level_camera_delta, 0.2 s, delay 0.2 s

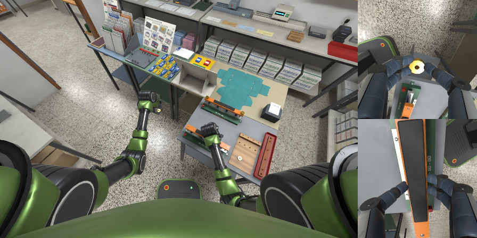R 199 845 345, 0 100 0, -52 0 -86, 29, tips 0 -24 144, 12 23 146, -12 22 146. L -150 779 526, 0 100 0, 37 0 93, 18, tips 0 20 145, 12 -15 147, -12 -17 146. Base. Camera 961, 0 87 50, 100 0 0

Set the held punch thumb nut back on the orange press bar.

R500510500500500500485t500531486i500474489m500474489 L500500500500500500485t500490497i500509497m500509497 B500500500
